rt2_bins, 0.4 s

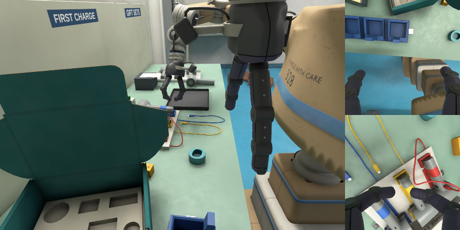R 441 -215 109, 12 34 -93, 60 72 34, 22, tips 0 -19 130, 0 19 131. L 319 240 273, 0 0 -100, 0 -100 0, 126, tips 0 75 146, 0 -74 147. Base. Camera 397 482 419, 6 -88 -47, -100 -4 -5

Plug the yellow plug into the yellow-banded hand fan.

0 100 119 98 68 97 178 210 128 128 128 128 128 128 128 128 128 128 128 128 0 128 128 128 128 128 128 128 128 128
